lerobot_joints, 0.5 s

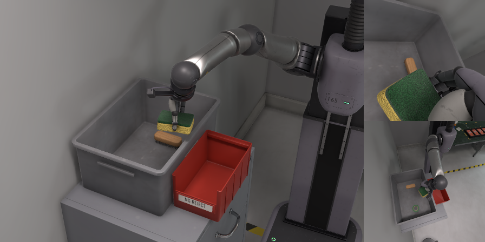R joints 131 26 10 41 135 107 -41, 519 -405 225, 20 2 -98, -88 -44 -19, 54, tips 13 5 104, 17 73 105, 3 71 105, -11 68 103. Torso joints 758. Camera 1604 89 1105, -74 -32 -59, -40 92 0
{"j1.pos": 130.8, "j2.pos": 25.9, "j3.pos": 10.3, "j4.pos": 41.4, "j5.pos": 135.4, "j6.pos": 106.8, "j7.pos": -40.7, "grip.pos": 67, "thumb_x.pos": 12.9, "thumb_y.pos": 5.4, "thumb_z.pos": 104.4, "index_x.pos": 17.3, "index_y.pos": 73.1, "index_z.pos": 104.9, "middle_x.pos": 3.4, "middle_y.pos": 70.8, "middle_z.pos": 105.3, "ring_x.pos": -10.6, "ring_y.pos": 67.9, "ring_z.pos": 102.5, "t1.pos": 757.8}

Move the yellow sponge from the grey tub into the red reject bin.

{"j1.pos": 130.9, "j2.pos": 15.8, "j3.pos": 13.5, "j4.pos": 51.0, "j5.pos": 139.1, "j6.pos": 101.1, "j7.pos": -36.7, "grip.pos": 48, "thumb_x.pos": 12.8, "thumb_y.pos": 9.8, "thumb_z.pos": 104.4, "index_x.pos": 17.3, "index_y.pos": 70.9, "index_z.pos": 104.9, "middle_x.pos": 3.4, "middle_y.pos": 70.0, "middle_z.pos": 104.4, "ring_x.pos": -10.6, "ring_y.pos": 66.5, "ring_z.pos": 102.5, "t1.pos": 757.6}
